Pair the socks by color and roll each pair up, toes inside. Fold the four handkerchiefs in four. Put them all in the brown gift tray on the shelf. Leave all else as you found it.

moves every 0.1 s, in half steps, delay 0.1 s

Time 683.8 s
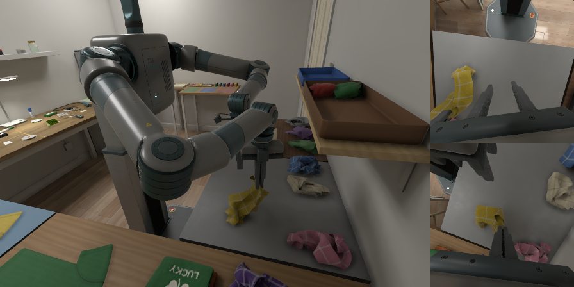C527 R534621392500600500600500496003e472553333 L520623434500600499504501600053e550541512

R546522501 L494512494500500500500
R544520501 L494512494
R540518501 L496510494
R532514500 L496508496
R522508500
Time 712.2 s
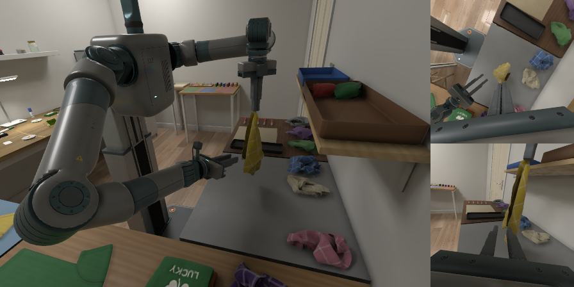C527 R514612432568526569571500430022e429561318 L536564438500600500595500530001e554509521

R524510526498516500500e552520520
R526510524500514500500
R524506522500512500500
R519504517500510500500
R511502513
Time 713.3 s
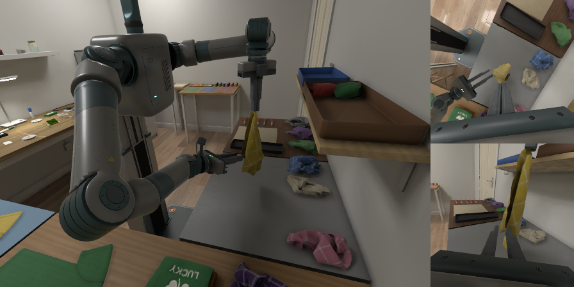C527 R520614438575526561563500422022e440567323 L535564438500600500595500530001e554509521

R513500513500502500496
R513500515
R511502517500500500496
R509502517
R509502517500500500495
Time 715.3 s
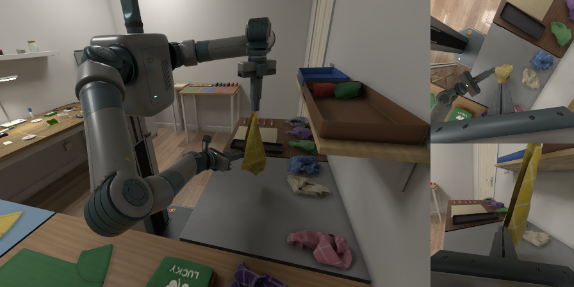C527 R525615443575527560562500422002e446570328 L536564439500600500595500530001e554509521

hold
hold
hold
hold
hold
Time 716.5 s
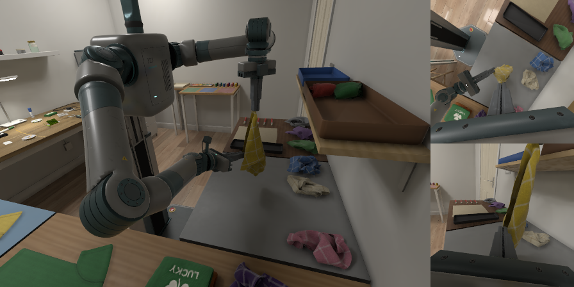C527 R525615441573526563565500424002e443567325 L536564438499600499592501540001e554509521

R494486470502482498500 L500500498496456502500
R494486470500482498500 L500498498496456502500
R494488470500482498500 L500498498496456502500
R494486472500482498500 L500498498496456502500e500496506
R496488470502482500500 L500500498496454502500
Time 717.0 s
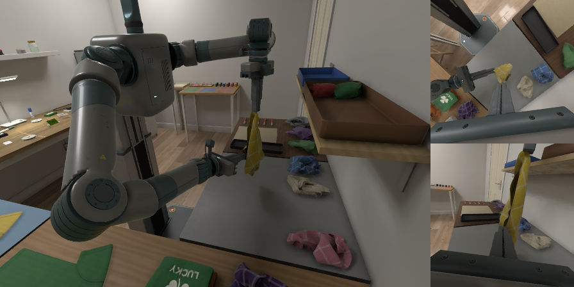C527 R524612434564525572575500434002e433565321 L536564437498600497573503568001e554509522

R494488470500482500500 L500500498498454502500
R494490468500484500500 L500500498498454502500
R494486468500484498500 L500500498496454502500
R496486470500482498500 L500500498496456502500
R496486472498482500500 L500502498496456504500
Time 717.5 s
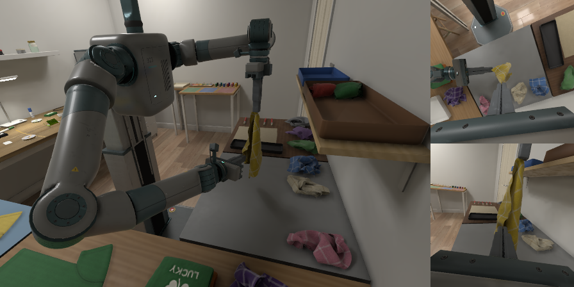C527 R523610427554525580583500444002e420573323 L536565436499600494545506589001e554508523

R496488472494482502500 L500502498496456506500
R496488470492484505500 L502504498496454506500
R496488470490484505500 L500502498498454506500
R494488470490482505500 L500502498498454504500
R494490470490482503500 L500502498498456504500
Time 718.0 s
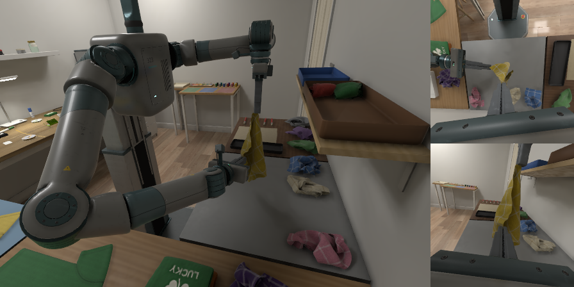C527 R522607420543530585590499455002e421568321 L537566435497600491511509599001e554509524

R494490470490482503500 L500504498496456504500
R496490470490484503500 L500504498496456506500
R496490470490482505500 L500504498496454506500e501502508
R496490472490484505500 L502502498496458506500
R497492482 L500500500498470504500
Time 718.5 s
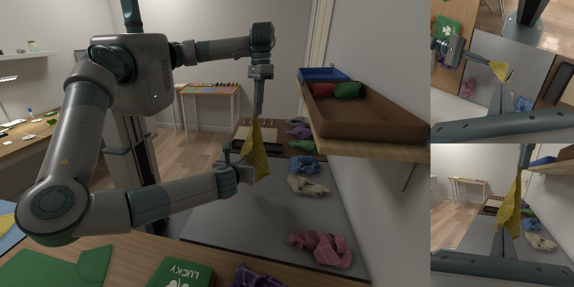C527 R521606412530537588595499468002e425564319 L537567434496599488477511597001e554510525

R497494492496494500500
hold
R498498502
L498498502
hold
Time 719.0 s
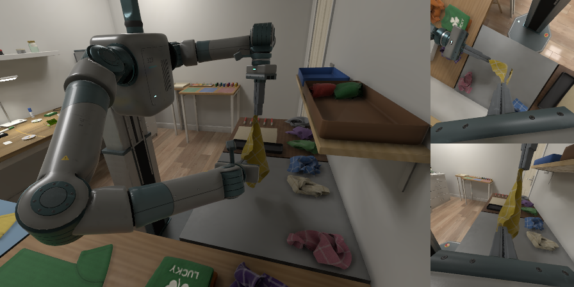C527 R521605410526539588596499472002e426563318 L537567434496599487467511594001e554510525

hold
hold
L498500500
hold
hold
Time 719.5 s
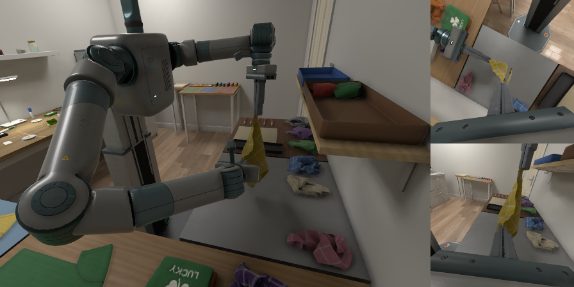C527 R521605410527539588596499472002e426563318 L537567433496599487468511594001e554510525

hold
hold
hold
hold
hold
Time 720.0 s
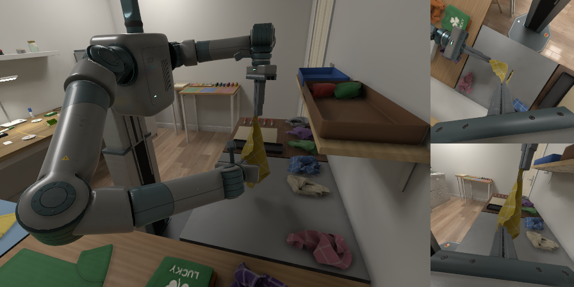C527 R521605410527539588596499472002e426563318 L537567433496599487468511594001e554510525

R497494492494498502500 L500500502498484502500
R497490482488496507500 L500502502498468504500
R496486474484496507500 L500504500498458506500
R496486472480498507500 L500506500499456508500
R498484472480500505500 L500508498497454508500
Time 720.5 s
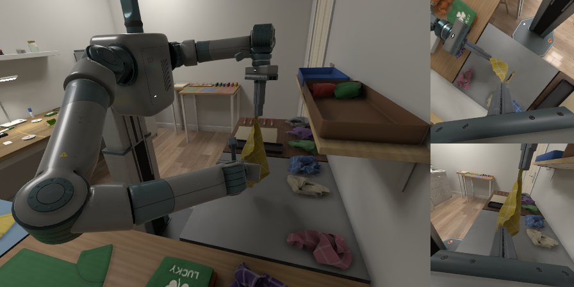C527 R521604407524545586596500473002e427558316 L538568433496599486451510586001e554511526

R498484472480502505500 L500508498497454510500
R498484474480502505500 L500508496497456508500
R498484474480502505500 L502508496499456508500
R500484474478502506500 L502508498499456508500
R498484472478502506500 L502508498499456510500
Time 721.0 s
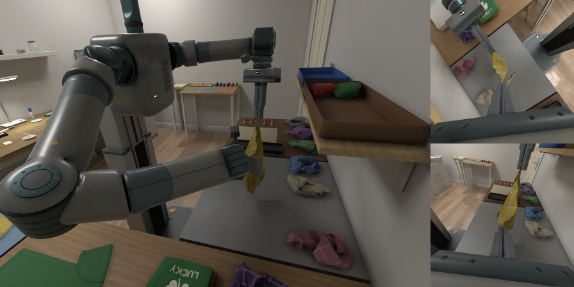C527 R521601400523559578596500472002e428550314 L538570432495598483424507564001e554513527

R500484472478502508500 L500508498497456510500
R500484472478502508500 L500510496497456510500
R502482474476500508500e514486497 L500514496497456510500e500508504
R502480474473500508500e530468496 L502516496497456510500
R504478474471500508500 L502518494497456510500
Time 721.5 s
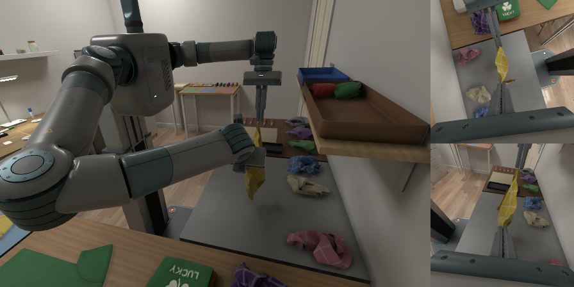C527 R521598394520572566595500470002e431544312 L539573430493598479406501535001e554515529

R504478472471500510500 L502518496497456512500
R504478474471500510500 L500518494497456512500
R504478474471498510500 L502518496497456512500
R504476474471498508500 L500522494497456512500
R506476475469498510500 L502526494497456512500
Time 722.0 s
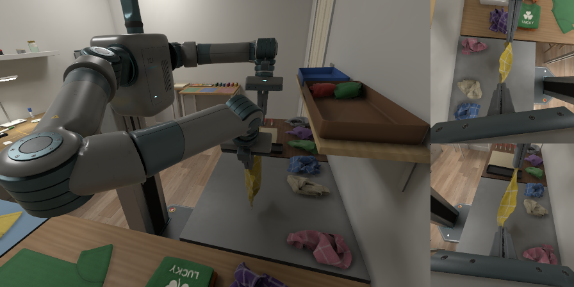C527 R522593387515586549596501470002e439537312 L539577429492596475400492502001e554520530

R508476475467500510500 L502528494497458514500
R510476477467500510500 L504532494497458514500
R510476477467500510500 L504534494497458516500
R510476477469500510500 L502532494497460514500
R509480481473500508500 L500526494497468512500
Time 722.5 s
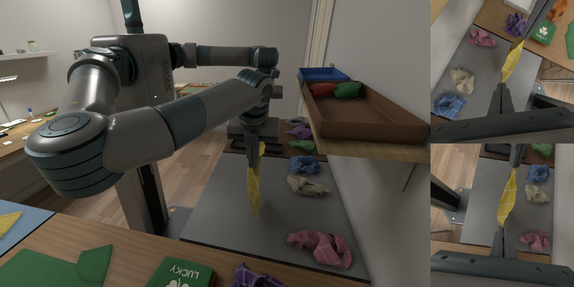C527 R525588381507596526596501470002e452531315 L540585426490595470407481470001e554526532

R505486488480500505500 L500518496497476508500
R502492494488500503500
L498502500
hold
hold
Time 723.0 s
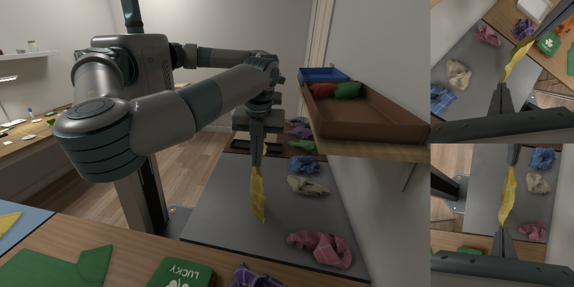C527 R526586379504599515595500470002e456529317 L540588425490594467413476458001e554529532

hold
hold
L498498502500498500500
hold
hold
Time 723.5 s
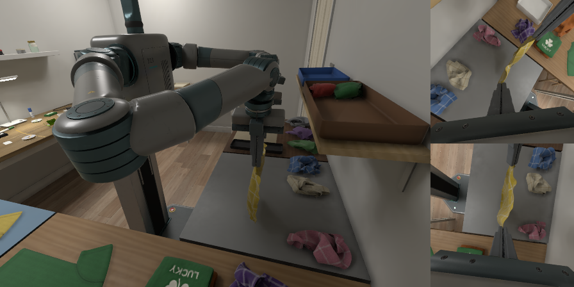C527 R526586379504599515595500470002e456529317 L540588425490594467413476458001e554529532

hold
hold
hold
hold
hold
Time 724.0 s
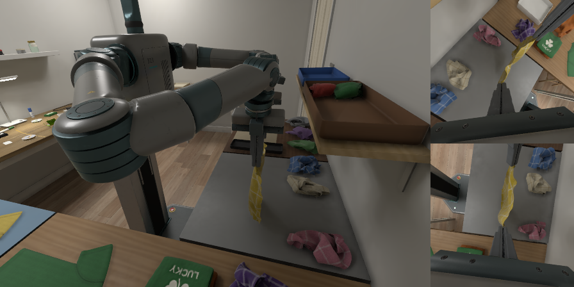C527 R526586379504599515595500470002e456529317 L540588425490594467413476457001e554529532

hold
hold
hold
hold
hold
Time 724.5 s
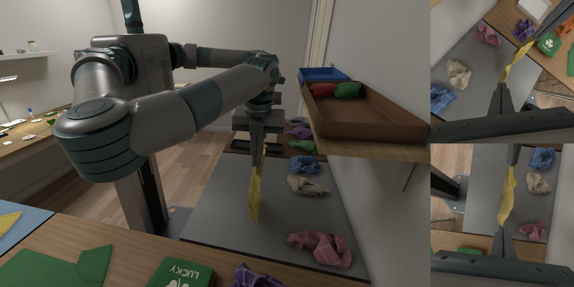C527 R526586379504599515595500470002e456529317 L540588425490594467413476457001e554529532

hold
hold
hold
hold
R498504502 L498506504
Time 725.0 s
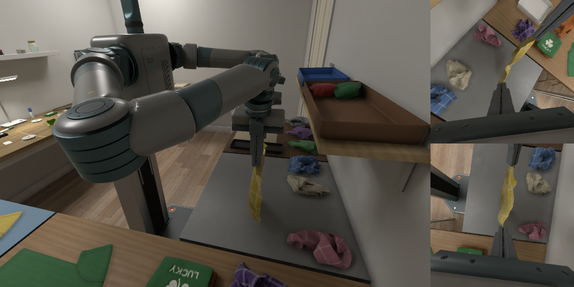C527 R526586379504599515595500470002e456529317 L540588425490594467413476457001e554529532

R496516502 L496516506
R490532505 L493532509
R484544505500498498500 L487542509
R474552508 L477550512
R467552510 L467552512500500500500e494530506
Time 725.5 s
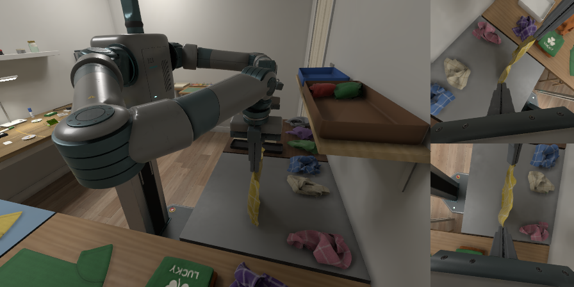C527 R524594379505599515596500471002e454533317 L539595427490594467413476457001e553534533

R461550515 L459552515e494528506
R457548515 L457550517
R455548517 L455548517
R455550515 L455548517
R455548515e478518496 L455548515
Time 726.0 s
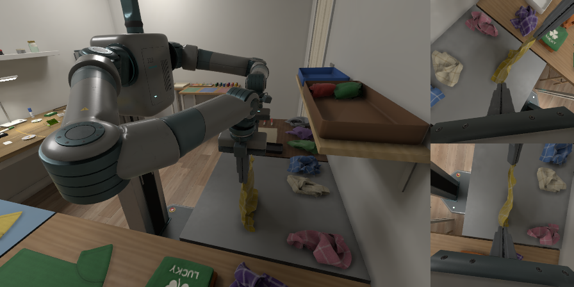C527 R516604382505599515596500471002e449537316 L530606429490594467413476457001e552539535

R455548517e480514495 L455548515
R453546517e478516496 L455548515
R453544517 L453544517
R449542518 L449542518
R449540518 L447540518
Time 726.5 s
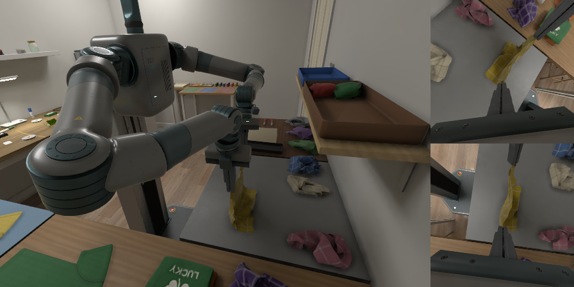C527 R504616385505599515596500471002e442542314 L519617433490594467413476457001e549549536

R447538518 L445538518
R445536518 L445538520
R445534518 L447536520
R449532518 L449534518e488530499
R461526515 L459526513
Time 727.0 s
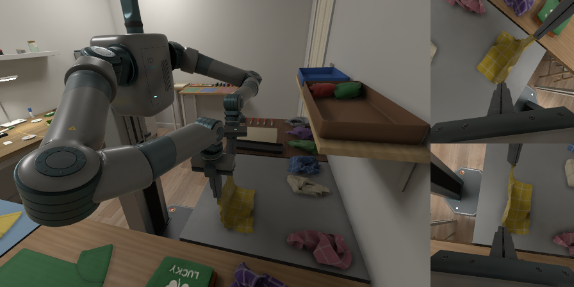C527 R493624388505599515596500471002e436546314 L508626436490594467413476457001e546557537

R473518510 L471518510
R484508507
hold
hold
hold
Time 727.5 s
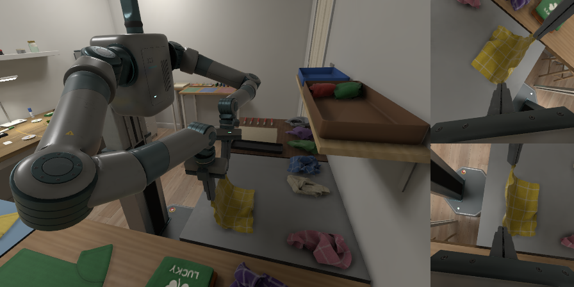C527 R489627390505599515596500471002e434548314 L504628437490594467413476457001e545559536

hold
L498498502
hold
hold
hold
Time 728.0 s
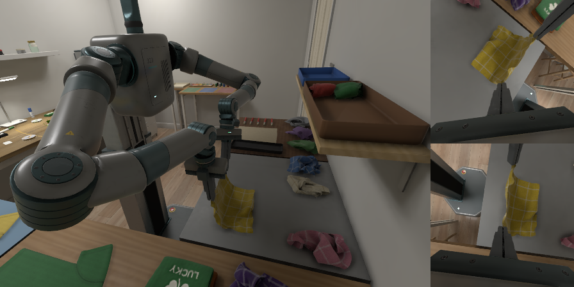C527 R489627390505599515596500471002e434548314 L504628437490594467413476457001e545559536

R492500505502500500500 L492500505
R486500505506500498500 L486500507
R474500508512500497500 L475500510
R467500510516500495500 L467500512
R463502513518500495500 L461502515
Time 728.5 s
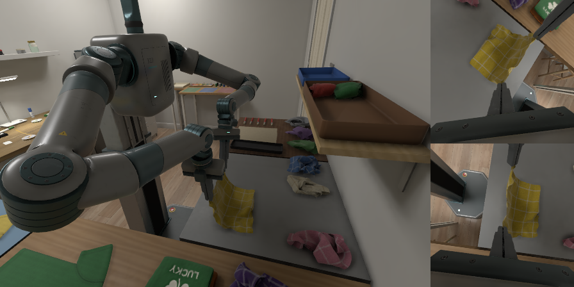C527 R486627390506598521596500471002e428547312 L501629438490594467413476457001e545561536

R461502515518500495500 L461502515
R461502515518500495500 L461502515
R463502515518500495500 L463502513
R469500512516500495500 L469502512e498508494
R477500510512500497500 L476500508e500502494
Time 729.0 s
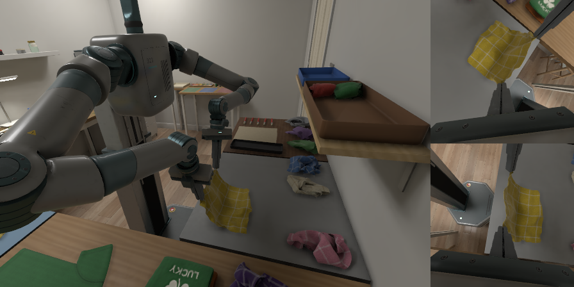C527 R478628393510594533596500470002e415544310 L493630441490594467413476457001e543565536

R486500505 L486500507e502498498
L494500504500502502500
hold
L500498502
L498498502500500500500
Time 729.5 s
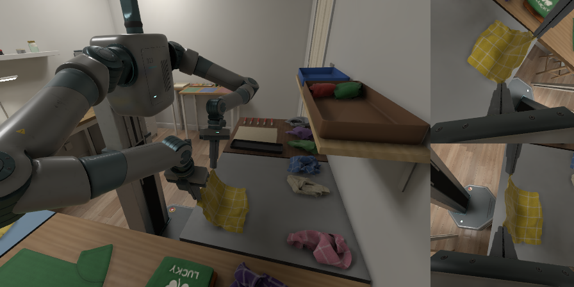C527 R477628393511593536595500470002e413543310 L491630441489594467413475458001e543564535

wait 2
L498498502
R498498504
R494496504502500498500 L494494502
R490492505506500498500 L490490505
R482488507512500495500 L482484507
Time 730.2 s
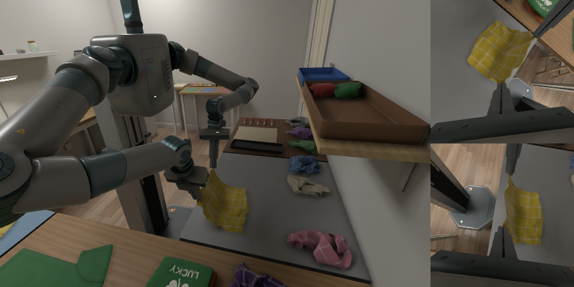C527 R476628394511592537595500470002e412542310 L491629441489594467413475458001e543564535

R479484510518498495500 L476478508500498498500
R475482510520498495500 L474476508
R475482510520500495500 L473476508
R480486507518500495500 L478480508
R486488507514500495500 L482484507
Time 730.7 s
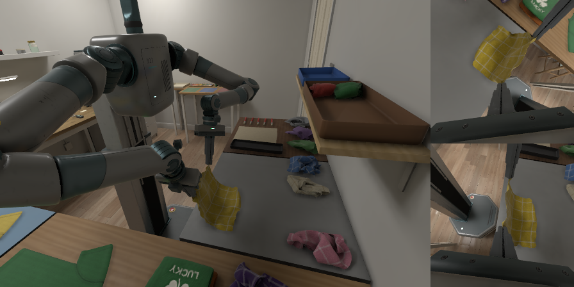C527 R471625395515586549596500471002e402536309 L485624443490594467413476457001e543565532

hold
R496496504
hold
hold
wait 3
R504500500496500500500 L506500500
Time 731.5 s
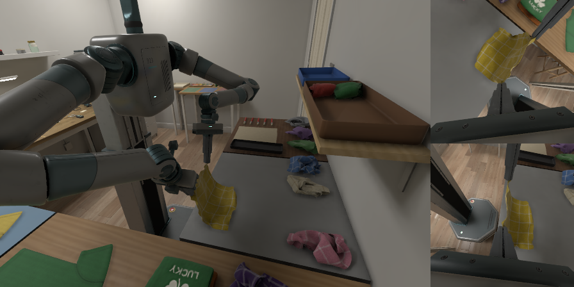C527 R470624395516584552596500471002e400535309 L484624443490594467413476457001e543565532

R514502495494500502500 L514504495
R527506490488500503500 L529508488
R541508483484500505500 L539512483
R549512478480500505500 L549516480
R553514478480500505500e564524503 L551518478e507486510
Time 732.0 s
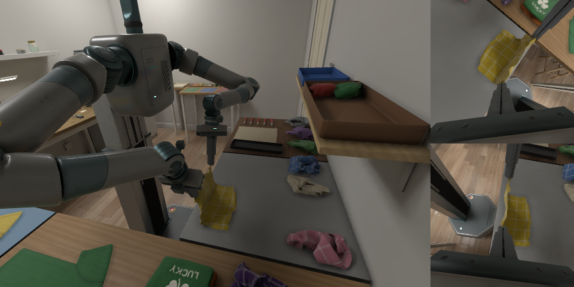C527 R477626392513588545596500471002e407539309 L491626440490594468413476457001e544564533

R551518478480500505500 L551522478e506486506
R549522478480500505500 L549524478
R547528479480500505500 L549528480
R547532479480500505500 L547530481498500500500
R545534481480500505500 L545534481
